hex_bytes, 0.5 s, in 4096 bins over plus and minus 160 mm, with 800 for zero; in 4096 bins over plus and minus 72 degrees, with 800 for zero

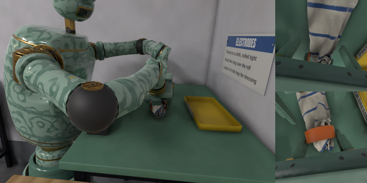R 93 277 690, 18 79 58, 98 -8 -18, 67. L 98 273 752, -3 97 -24, 98 -1 -17, 100. Base. Camera 1184, 1 30 95, 100 -3 0

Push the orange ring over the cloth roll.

80080080080080080086B87E84196C80D81E801745800800800
